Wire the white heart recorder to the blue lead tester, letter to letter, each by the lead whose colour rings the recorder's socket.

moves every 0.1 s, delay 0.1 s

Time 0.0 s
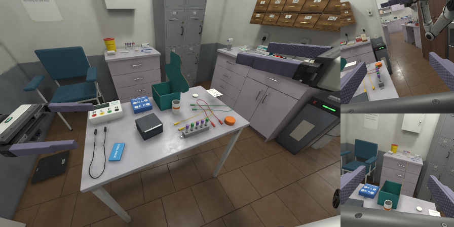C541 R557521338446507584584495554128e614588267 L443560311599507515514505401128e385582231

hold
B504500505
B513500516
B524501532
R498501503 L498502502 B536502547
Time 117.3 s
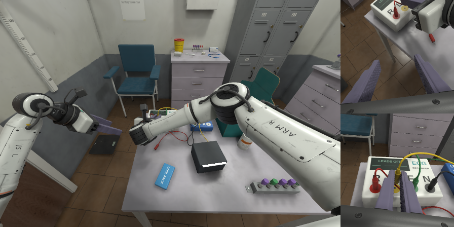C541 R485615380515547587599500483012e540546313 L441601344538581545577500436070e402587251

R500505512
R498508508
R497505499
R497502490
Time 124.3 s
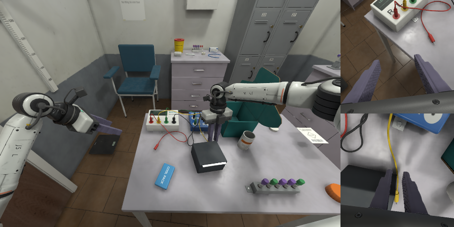C541 R556630347505598480597500523022e599539307 L441601344538581545577500436070e402587251

R498521500500496500500
R498518500
R499512500
R500506500
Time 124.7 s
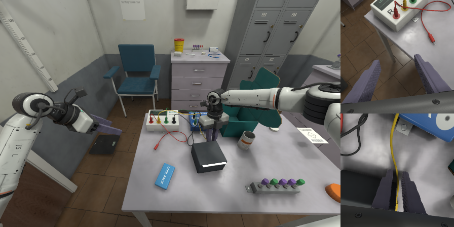C541 R555638347506598479596500528019e596542308 L441601344538581545577500436070e402587251

hold
R500500500500500500482
hold
hold
hold
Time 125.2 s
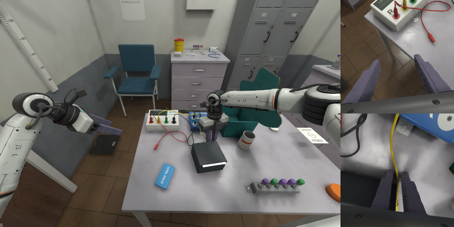C541 R555638347506598480596500528019e596543308 L441601344538581545577500436070e402587251

hold
hold
R500500500
R502494501
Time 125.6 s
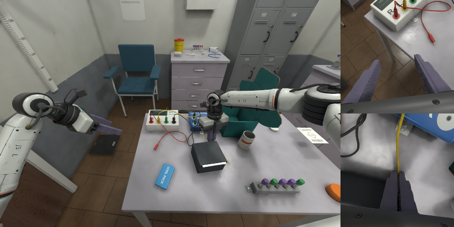C541 R555638347506598480596500528003e596543308 L441601344538581545577500436070e402587251

R505487501
R511478501
R518472501
R524473499
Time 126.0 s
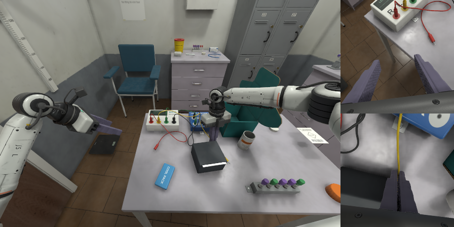C541 R558633347506598480596500528003e598540307 L441601344538581545577500436070e402587251

R528479496
R527493494e517494488
R521509493e513500490
R513523492501500500500e508505494
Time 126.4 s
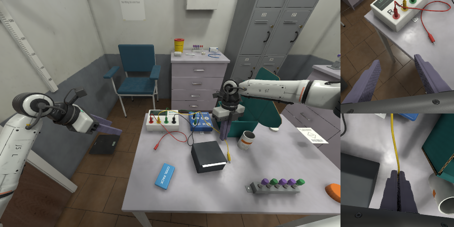C541 R569625346505598480596501528003e607536301 L441601344538581545577500436070e402587251

R505531492e503508497
R501527495501500500500e499509501
R499518498501500500500e500507499
R499508499
